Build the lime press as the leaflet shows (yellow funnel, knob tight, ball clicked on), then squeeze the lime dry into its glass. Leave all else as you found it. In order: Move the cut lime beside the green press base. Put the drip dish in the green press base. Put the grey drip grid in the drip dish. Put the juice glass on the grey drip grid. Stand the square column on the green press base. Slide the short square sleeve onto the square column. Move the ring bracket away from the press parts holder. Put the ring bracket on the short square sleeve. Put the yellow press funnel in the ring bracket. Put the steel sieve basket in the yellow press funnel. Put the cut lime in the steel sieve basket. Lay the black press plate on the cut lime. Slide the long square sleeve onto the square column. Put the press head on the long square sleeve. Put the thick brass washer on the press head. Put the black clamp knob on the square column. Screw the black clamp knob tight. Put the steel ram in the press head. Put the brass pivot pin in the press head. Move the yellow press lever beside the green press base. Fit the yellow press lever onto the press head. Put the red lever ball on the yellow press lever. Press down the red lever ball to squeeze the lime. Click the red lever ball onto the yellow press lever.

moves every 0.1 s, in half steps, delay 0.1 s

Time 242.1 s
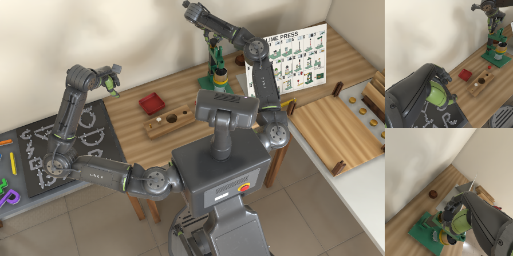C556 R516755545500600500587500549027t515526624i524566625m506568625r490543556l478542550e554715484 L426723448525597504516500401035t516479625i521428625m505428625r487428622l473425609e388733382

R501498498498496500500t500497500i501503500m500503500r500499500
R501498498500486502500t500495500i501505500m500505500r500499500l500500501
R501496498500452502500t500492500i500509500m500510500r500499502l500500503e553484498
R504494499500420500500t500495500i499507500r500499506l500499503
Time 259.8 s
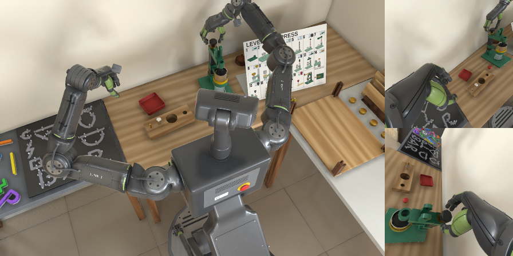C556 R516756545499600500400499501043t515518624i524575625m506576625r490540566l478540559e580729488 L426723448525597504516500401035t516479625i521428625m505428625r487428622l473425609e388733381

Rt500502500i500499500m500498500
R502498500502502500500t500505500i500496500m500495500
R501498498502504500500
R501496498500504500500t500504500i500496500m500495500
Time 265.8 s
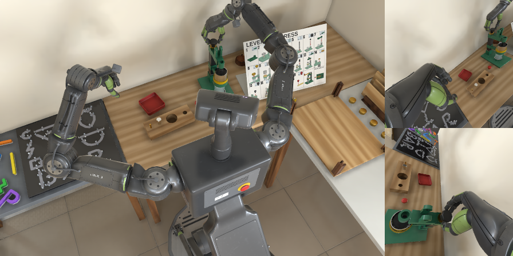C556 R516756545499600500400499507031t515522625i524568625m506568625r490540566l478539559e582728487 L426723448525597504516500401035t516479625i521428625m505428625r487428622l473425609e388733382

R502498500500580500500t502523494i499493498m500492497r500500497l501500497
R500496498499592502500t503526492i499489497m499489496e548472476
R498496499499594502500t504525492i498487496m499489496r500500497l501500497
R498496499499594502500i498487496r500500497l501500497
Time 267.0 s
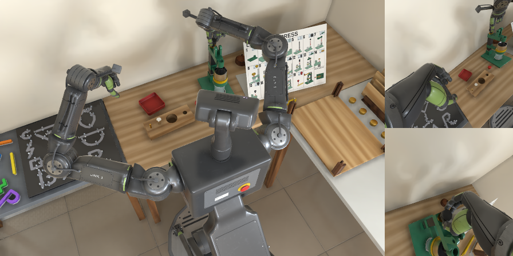C556 R516756546499600500560501580025t513526624i524568625m506566624r490541558l479540552e570711482 L426723448525597504516500401035t516479625i521428625m505428625r487428622l473425609e388733382

R500498498498568500500
R500498498500528500500
R501496498t507525492r499501499l500501500
hold
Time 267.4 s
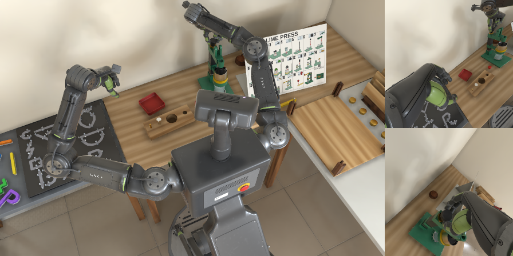C556 R516756546500600501587500549025t512527624i524568625m505566624r490542557l478541551e553713483 L426723448525597504516500401035t516479625i521428625m505428625r487428622l473425609e388733382

Rt506520494i498490497m500492497r500501499
R500496500499498502500t502508498i499496499m500497499r501500500
R500496500499496502500t500499500i500501500m500501500l500499500
R501496498498496500500t500497500i501503500m500503500
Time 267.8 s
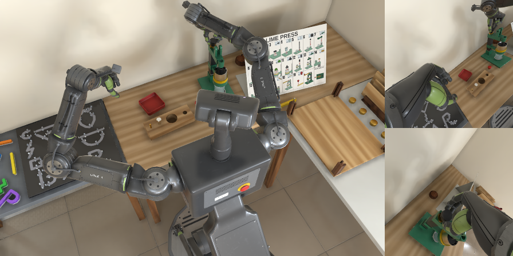C556 R516756546500600501587500550027t512526624i523568625m505567624r490542556l478542551e553713483 L426723448525597504516500401035t516479625i521428625m505428625r487428622l473425609e388733382

R501496498498490500500t500496500i500505500m500505500
R501496498498460500500t501492500i500508500m500508500r499499502l500500502e543484498
R501496498500424500500t503493500i500504500m501508500r499498506l501499503
R503494495500406500500t502496500m501505500r499500505l501498504
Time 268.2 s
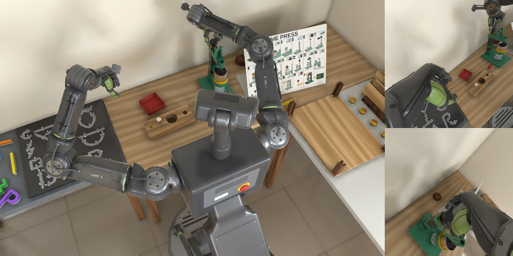C556 R516755546500600500574500568040t513519624i524575625m505574625r490541558l478541552e558711483 L426723448525597504516500401035t516479625i521428625m505428625r487428622l473425609e388733382

R505494495500404500500m501501500r500499503l501499505e597502493
R503494497500404502500t501501501i500500501r500500502
R501496498500404502500r500500502l500500504
R501498498502404500500r500500502l500500502
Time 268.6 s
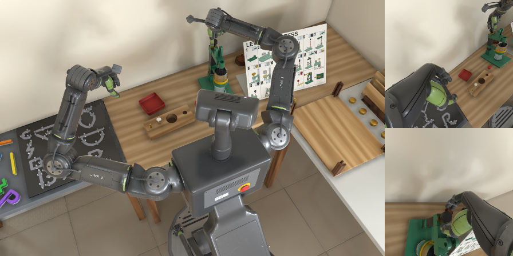C556 R516755546499600500509500600044t515517624i524576625m506577625r490540563l479539557e579712482 L426723448525597504516500401035t516479625i521428625m505428625r487428622l473425609e388733382

R501500498502404500500m500499501r500500502e555534497
R501500498500406500500r500500502
R501498498500408500500r500500502l501500501
R501500498500408500500
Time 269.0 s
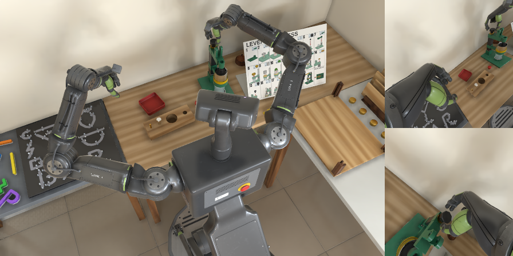C556 R516755545500600500441500581043t515518625i524576626m506576626r490541565l478539559e592719481 L426723448525597504516500401035t516479625i521428625m505428625r487428622l473425609e388733382

R503502497502408500500
R501504498502406500500
R501504498502404500500e432516524
R499502496502430501500
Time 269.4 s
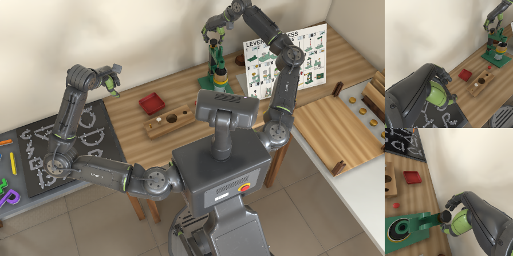C556 R516756545500600500403500523043t515518625i524575626m506576626r490541566l479539560e587727485 L426723448525597504516500401035t516479625i521428625m505428625r487428622l473425609e388733382

R499498496502470501500
hold
hold
hold
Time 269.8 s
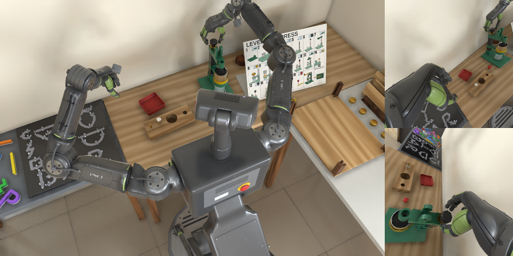C556 R516756545499600500400499501043t515518625i524575626m506576626r490541566l479539560e580728487 L426723448525597504516500401035t516479625i521428625m505428625r487428622l473425609e388733381

hold
R500498498500502500500t500506500i500493500m500494500
R500498498500504500500
R501498498500504500500t500506500i500493500m500494500
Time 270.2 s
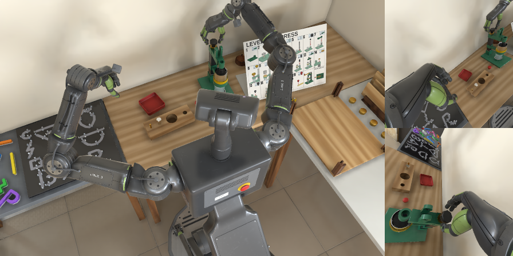C556 R516756545499600500400499502037t515520625i524572626m506573626r490541566l479539560e580728487 L426723448525597504516500401035t516479625i521428625m505428625r487428622l473425609e388733382

Rt500501500i500493500m500494500
R501498498500502500500i500493500m500494500
R501498498500504500500t500502499i500497499m500499499
R502498500500506500500t501517496i499493497m500495497r500500499l500500499
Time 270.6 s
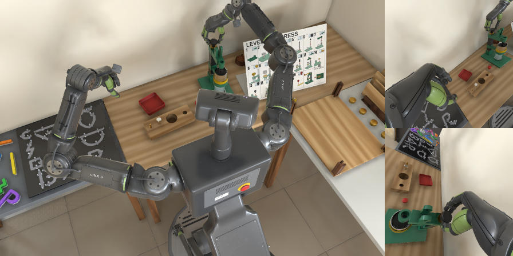C556 R516756545499600500400499504030t515521625i524566626m506567626r490541566l479539560e581728487 L426723448525597504516500401035t516479625i521428625m505428625r487428622l473425609e388733382

R504498499500514500500t503531491i498488496m499489495r500500497l500500497
R502498500500546500500t504538486i497482494m499484494
R502496500500580500500m499484493r500500497l501500497e558482478
R500496498498594500500t504531489i497483494m500486494r500500497l501501497
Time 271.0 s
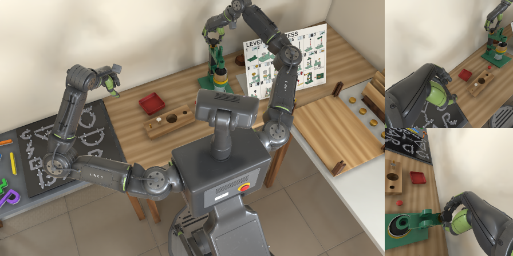C556 R516756545500600500404500529026t514525624i525566626m506567625r490541563l479539557e586728486 L426723448525597504516500401035t516479625i521428625m505428625r487428622l473425609e388733382

R500498498499594502500t504526492i497486496m500488496
R498498499499594502500r500500497l500500498e507460484
R498498499498596500500t505526492r500501497l500500498
R498498500498598500500t505528491i497485495m499487495l500500498
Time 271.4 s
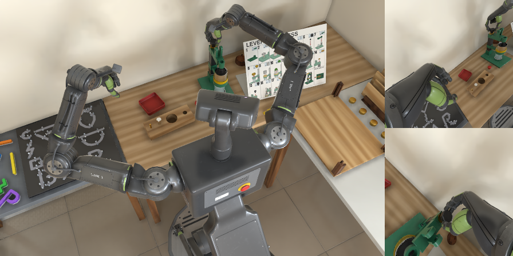C556 R516756545499600500447500585027t513525624i524566626m506567625r490540560l479540554e593721481 L426723448525597504516500401035t516479625i521428625m505428625r487428622l473425609e388733382

R500498500498604500500t506531489i497483494m499486494r500501497l500501498e438456500
R500498500498610500500t506535487i497482494m500484494l500501498
R500498500498614500500t507536485i497481493m500484493r500501498
R498498500498614500500l500501499e384484507
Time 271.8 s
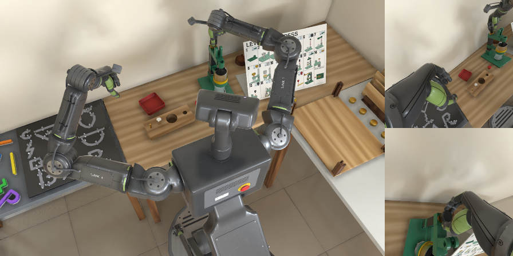C556 R516756546499600500523500597027t513525624i524566626m506566625r490542557l478541552e581712481 L426723448525597504516500401035t516479625i521428625m505428625r487428622l473425609e388733382

R498498500496612501500t508536486r499501499
R500498498496604501500
R499498496498566500500
R499498494498526500500
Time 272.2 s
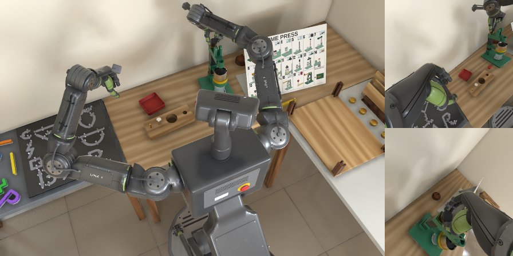C556 R516756546499600501584500554026t512525624i524565625m505567625r490542556l478542551e557712483 L426723448525597504516500401035t516479625i521428625m505428625r487428622l473425609e388733382

hold
hold
hold
Rt510536485r500501500
hold
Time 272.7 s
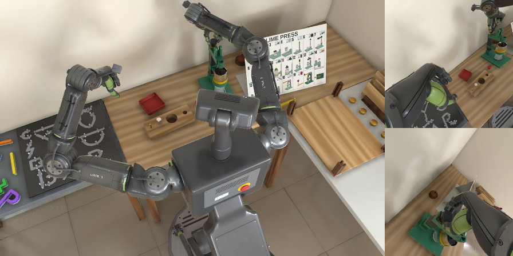C556 R517756546499600501587500549026t512525624i524565625m505566625r489542556l478542551e553713483 L426723448525597504516500401035t516479625i521428625m505428625r487428622l473425609e388733382

hold
R500498498498498500500t506521494i498489497m500491497
R500498498498496500500t500502500i500499500m500499500r500499500
R500498498500496502500t499498500i500502500m500502500
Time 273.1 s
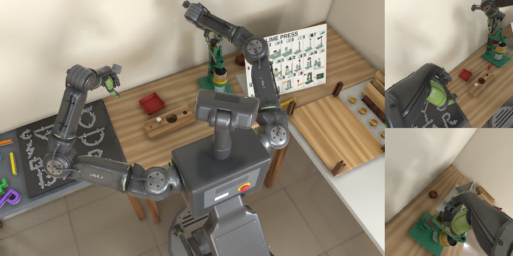C556 R516756546500600500587500550027t513525624i524566625m505567625r490543556l478542551e553713483 L426723448525597504516500401035t516479625i521428625m505428625r487428622l473425609e388733382

R500498498500490502500t499496500i500504500m500504500
R500496498500458500500t501492500i500509500m500509500r500500502l500499501e544484496
R501494498500422500500t503492500i500509500m501510500r500499504l501498503
R505494497500406500500t503496500i500506500m501505500r500499503l501498505
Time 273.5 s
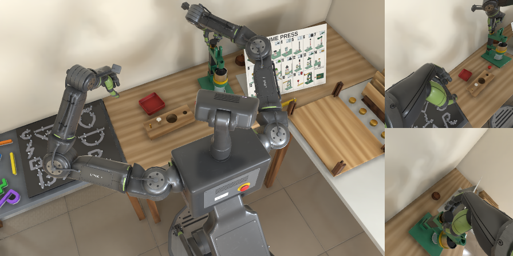C556 R516756546500600501578500563036t512520624i524571626m505572625r490542557l478541551e558711482 L426723448525597504516500401035t516479625i521428625m505428625r487428622l473425609e388733382

R505494497500404500500t502500500i500501500m501500500r500499506l500499503e599502493
R503496497500404500500t501502500l500500502
R501496498500404500500r500499505l500500502
R503498497502404501500r500500502e573534497
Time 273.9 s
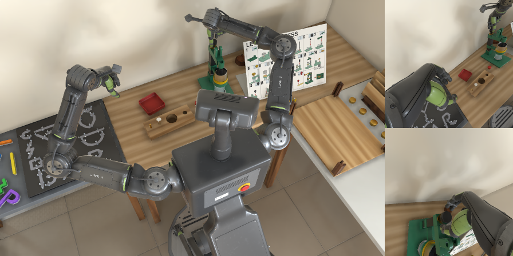C556 R516755546500600500516500599045t515516624i524576626m506576625r490541563l478540556e579711481 L426723448525597504516500401035t516479625i521428625m505428625r487428622l473425609e388733382

R503498497502404501500r500500502l501500502
R503498497500406500500
R501500498500408500500l501500502
R501502498502408500500
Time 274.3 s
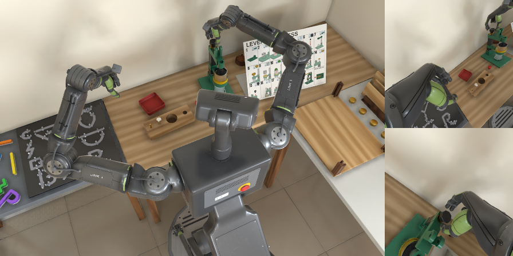C556 R516755545500600500446500584044t515517624i524575626m506576625r490540566l479539558e592719481 L426723448525597504516500401035t516479625i521428625m505428625r487428622l473425609e388733382

R502502500502406500500e479530515
R501502498502406500500
R501502496502406500500
R499504496502436500500
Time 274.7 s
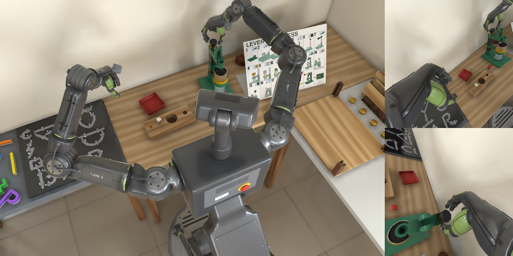C556 R516755545499600500405500530044t515517624i524575626m506576625r490540566l479539559e587726485 L426723448525597504516500401035t516479625i521428625m505428625r487428622l473425609e388733382

R499500496502474501500
hold
hold
hold
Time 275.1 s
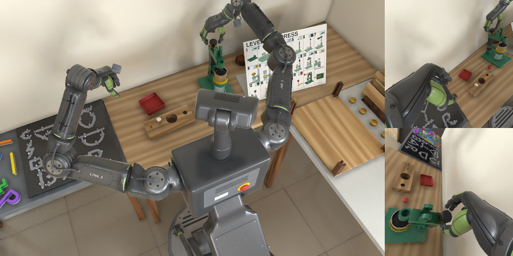C556 R516756545499600500400499501044t515517624i524575626m506576625r490540566l479539559e580728487 L426723448525597504516500401035t516479625i521428625m505428625r487428622l473425609e388733382

hold
R500500500500502498500t500505500i500494500m500495500
R500498500500504498500
R501496498500504500500t500505500i500493500m500495500
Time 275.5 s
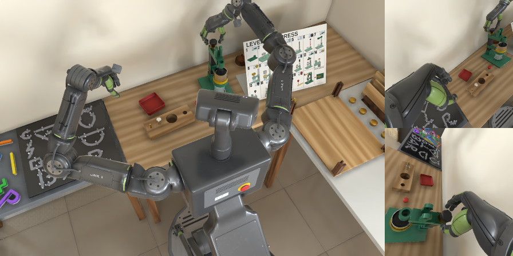C556 R516756545499600500400499501042t515518624i524574626m506575625r490540566l479539559e580728487 L426723448525597504516500401035t516479625i521428625m505428625r487428622l473425609e388733382

Rt500505500i500493500m500495500
R501498498500502500500i500493500m500495500
R501498498500504500500t500499500i500498499m500495500
R501498498500506500500t500502500i499496499m500499500
